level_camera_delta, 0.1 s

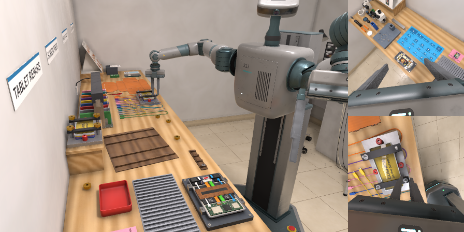R -126 551 1727, 0 100 0, 99 0 -11, 23. L 294 258 394, -19 88 -44, -91 0 41, 128. Base. Camera 1361, 0 39 92, 100 -1 0

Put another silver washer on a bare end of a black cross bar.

R499495500500500500506 L500500500 B500500500
